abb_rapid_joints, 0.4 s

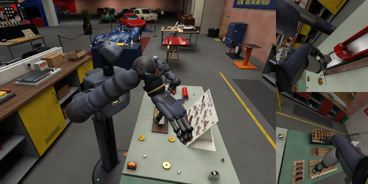R joints 117 31 -76 62 -102 94 -150, 647 -225 528, 0 0 -100, 100 0 0, 96, tips 15 -12 123, 21 106 124, 4 106 125, -13 107 122, -28 104 102. L joints 58 102 -77 121 129 -78 -137, 270 361 146, 23 -26 -94, 75 67 0, 9, tips 16 -31 124, 16 -65 125, 7 -45 62, -10 -43 56, -22 -42 51. Torso joints 757. Base. Camera 821 -589 892, -57 65 -49, 76 65 -3
T_ROB_R: MoveAbsJ [116.8,30.9,-75.9,62.3,-101.9,93.6,-150.0], vmax, fine, tool0;
T_ROB_R: g_MoveTo 96.0;
T_ROB_R: Set_thumb [14.9,-12.0,123.1];
T_ROB_R: Set_index [21.1,105.6,124.2];
T_ROB_R: Set_middle [3.9,106.3,125.3];
T_ROB_R: Set_ring [-12.5,106.7,121.6];
T_ROB_R: Set_little [-28.2,104.4,102.2];
T_ROB_L: MoveAbsJ [57.9,102.0,-77.1,120.6,128.6,-77.9,-137.1], vmax, fine, tool0;
T_ROB_L: g_MoveTo 9.1;
T_ROB_L: Set_thumb [16.0,-31.0,124.2];
T_ROB_L: Set_index [15.7,-64.7,124.9];
T_ROB_L: Set_middle [6.5,-45.4,62.4];
T_ROB_L: Set_ring [-10.1,-43.4,55.8];
T_ROB_L: Set_little [-21.9,-41.6,51.3];
Set_torso [756.6];
Set_base [0.0,0.0,0.0];

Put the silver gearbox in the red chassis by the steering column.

T_ROB_R: MoveAbsJ [116.8,31.0,-75.9,62.4,-101.9,93.7,-150.0], vmax, fine, tool0;
T_ROB_L: MoveAbsJ [54.6,99.2,-80.1,118.8,123.3,-80.2,-147.2], vmax, fine, tool0;
T_ROB_L: g_MoveTo 0.0;
T_ROB_L: Set_thumb [17.3,-44.9,120.1];
T_ROB_L: Set_index [17.3,-52.3,121.0];
T_ROB_L: Set_middle [6.6,-44.6,62.9];
T_ROB_L: Set_ring [-10.2,-43.7,55.5];
T_ROB_L: Set_little [-21.2,-40.7,52.1];
